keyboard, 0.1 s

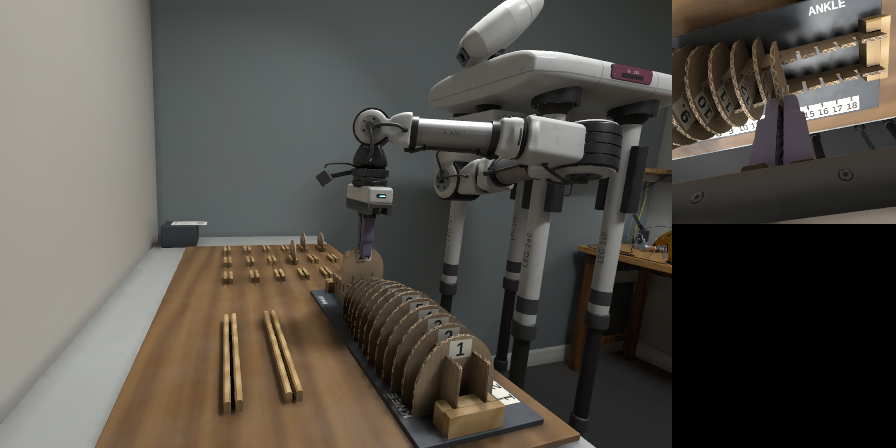R 62 146 631, -1 100 0, -30 0 95, 3. Base. Camera 286, 1 16 99, 100 -5 0

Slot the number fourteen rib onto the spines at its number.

> f5 x3
